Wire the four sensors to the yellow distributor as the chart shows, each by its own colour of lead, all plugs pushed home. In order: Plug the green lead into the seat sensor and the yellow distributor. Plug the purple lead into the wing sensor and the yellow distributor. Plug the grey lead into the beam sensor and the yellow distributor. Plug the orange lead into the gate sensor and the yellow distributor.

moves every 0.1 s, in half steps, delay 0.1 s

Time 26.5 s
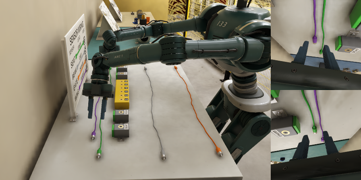C527 R467628587492582557401500485035e534581598 L467627441493582443599500488036e533560438

L498514481497502501494
L494520471493502501500
L492524465488502501500
L492528465486502502500
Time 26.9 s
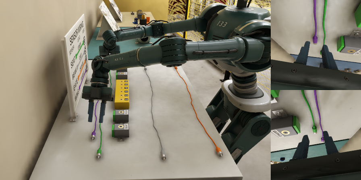C527 R467628587492582557401500485035e534581598 L466630438492580441599500487030e534561437

L495530469488502501500
L496530474491502500500
L497528483
L499526493
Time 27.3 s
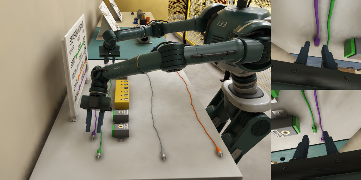C527 R467628587492582557401500485035e534581598 L465636431491575435599500485030e533566438

L500522496
L501520498
L501524498
R496502498
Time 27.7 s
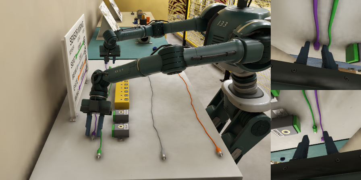C527 R467627587492582557401500485035e534581598 L465639430490574434599500485030e533569439

hold
hold
L500512500
L502500501503500499470e500488496
L502496501
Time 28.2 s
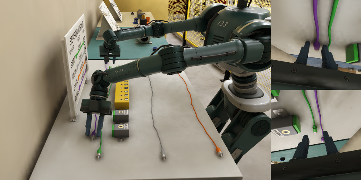C527 R467628587492582557401500485035e534581598 L465639430490574433599500485030e533569439

hold
hold
hold
hold
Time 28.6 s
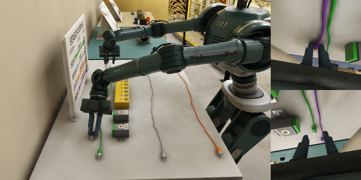C527 R467628587492582557401500485035e534581598 L465638430490574434599500485013e533567438

L498500499
L494500489
L489500475
L485500460
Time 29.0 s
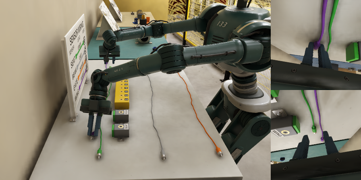C527 R467628587492582557401500485035e534581598 L464638429490574434599500485013e533567439

L482502452
L481502451
L482500454
L483500461
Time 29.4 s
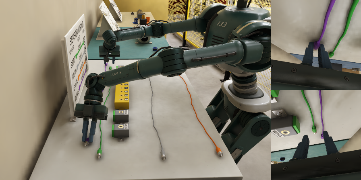C527 R467628587492582557401500485035e534581598 L461638420490575434599500485013e534570438

L486502467
L489500475
L493500481500500500517
hold
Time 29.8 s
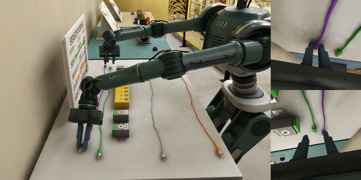C527 R467628587492582557401500485035e534581598 L458638413490574434599500485013e534573439

L498500499
hold
L500498500
L499488502
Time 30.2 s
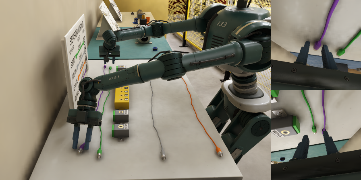C527 R467628587492582557401500485035e534581598 L457638412490575434599500485030e534574440

L500474504
L507460510502502501500
L514454513504502500506e508444459
L532456512507502499500
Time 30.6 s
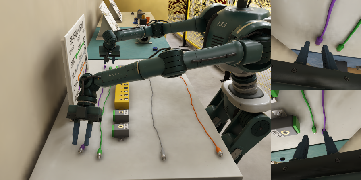C527 R467628587492582557401500485035e534581598 L458633413490575434599500485030e534569437

L547468513510504498504
L555482510512504497500
L553492509512504497500
L547496508508502497500
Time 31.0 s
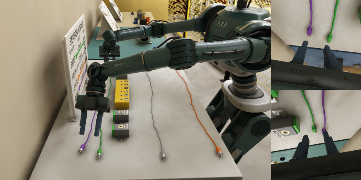C527 R467628587492582557401500485035e534581598 L466626415489579440598500482040e539557423

L539496507505502498500
L531498505e515486478
L525498503503500499500e511484485
Le506494492
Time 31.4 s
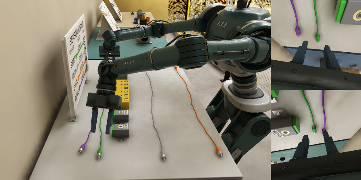C527 R467628587492582557401500485035e534581598 L475626417488582444598500480040e543554415

L504500500
hold
hold
R500506509502500501500 L497508492
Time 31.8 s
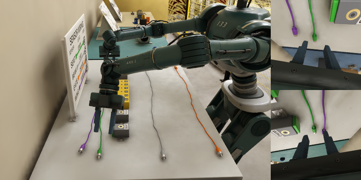C527 R467628587492582557401500485035e534581598 L477626417489582444598500480040e544553414

R499512522504500502497 L495514482497500501495
R498520532508500502500 L493520472490500502500
R498522539512502503500 L492524465486500502500
R499526539514502502500 L491528467486498502500
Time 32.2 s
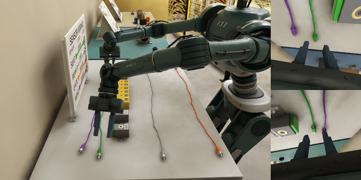C527 R467630591491580559401500485032e535582599 L476628413488580442598500481035e544555414

R499528535513502501500 L492530470488498503500
R499530526508502502500 L494530480492500503500e498534499
R499528517 L496528485e500534496
R500524509502500501500 L498526490e499524497
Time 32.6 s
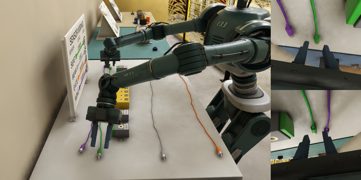C527 R467636598491575566401500487032e536584600 L474634407487575435598500481035e542560415

R500522504 L498520495e501514503
R499518502 L500518500e499514502
R500512500 L500512500
hold
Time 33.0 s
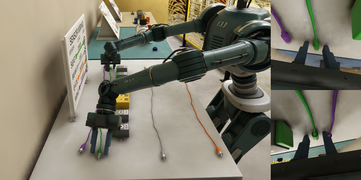C527 R467640600491574567401500487032e536586599 L474639406487575434598500481035e542564415

hold
R500508500498500499468 L500508500500500500465
hold
hold
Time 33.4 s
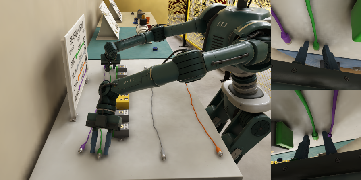C527 R467640600491574567401500487031e536586599 L474639406487574434598500481030e542565416

hold
L496508500
hold
R496504498 L497506501
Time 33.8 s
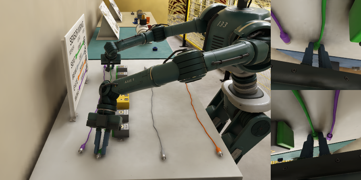C527 R467640600491574566401500487013e536586599 L474639406487574434598500481014e542565416

R498492499 L498494499
R502478496 L500478500
R507458494497502503500 L504458502505496503500
R509448491490508507500 L508448506510490507500
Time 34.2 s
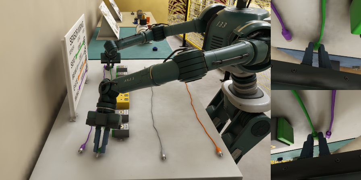C527 R467638599491575566401500487013e537586600 L474636406487575435598501481014e543563414

R509446486482514511500 L509448504516484512500
R512448479474518512500 L508450506523480517500
R514450474471520515500e510482527 L510450507528474520500
R513452466467522518500e509484524 L511452509532472521500
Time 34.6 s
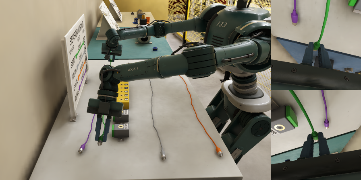C527 R469626595490583555401490498013e538582605 L476625407487582444599512495014e547558408

R514458456467524520500 L511460514531472523500
R515464443467524520500 L511464518531472523500
R517466429467524518500 L511466523532472521500e530486472
R517468415466524517500e497498497 L510466527532472521500
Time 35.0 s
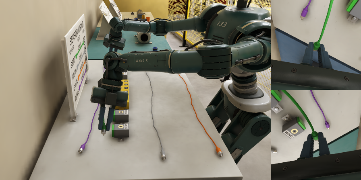C527 R472617585485592537405476519013e540581609 L479616411482591461594527520014e554554401

R518472405466522517500e494496493 L511470529531472523500
R517474400467522518500e493504486 L511474529531472523500
R518480398467524518500e494516480 L513480530532472521500
R519486401465524519500 L512484532532474521500
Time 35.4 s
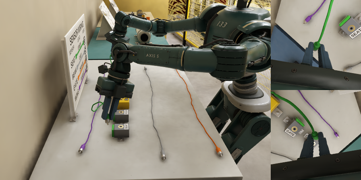C527 R476611564476596517414471541013e539581607 L481610417473594479582534546014e562553395

R519492405465524519500 L513492530531474523500
R520496410465522519500 L513496528533472524500
R521500411467522518500 L516502527533472524500
R524504410467524518500 L518504528532472521500
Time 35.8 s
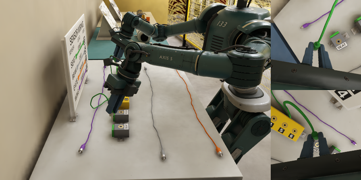C527 R480610544464593499427472563013e538587603 L484609423459591494564533569014e570555389

R524508410467524520500 L518506528532472521500
R525510412467522520500 L518508528531472523500
R524510419467520518500 L517510525529474522500
R520510428468520516500 L516512523530476521500
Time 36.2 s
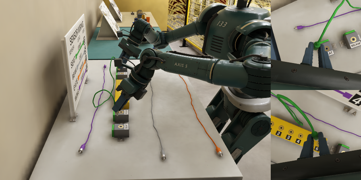C527 R485612525449585485443480580013e539596597 L488610429445583504543524587014e578559384

R514512440473520516500 L511512518527478519500
R512514450476518513500 L509512515525480518500
R509512462477514511500 L505510513522482515500
R504510473479514512500 L502510510520482514500
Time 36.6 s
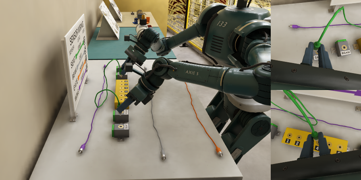C527 R488614513437575478457491590013e542604590 L490613433433574510526511596014e585562381

R502512481482512511500 L501512507518484513500
R500516485485510509500 L500516504515488511500
R500522487491506505500 L499522502508492506500
R500528487497502503500 L500528504504496502500
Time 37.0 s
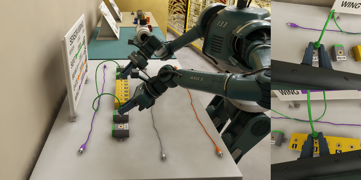C527 R488617509430567474465499594013e546610589 L490616434426566511515501599014e587565381

R500528491 L500528504
R501524494 L501522503
R502514496 L500512500
hold
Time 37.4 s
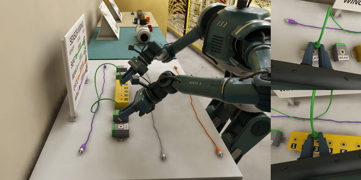C527 R488622507430566474466500594013e548613588 L490621435426566511514500599014e586567381

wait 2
L500500500
R500502500 L500504500
R501510498 L500510500
R501516498 L500516500
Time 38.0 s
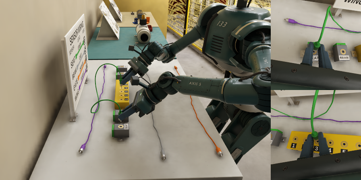C527 R488623507430566474465500594013e548614588 L490621435426566511514500599014e586567381

R501518498 L499518502
R500518500 L499516502
R500516500 L502514501
R500512500 L500512500
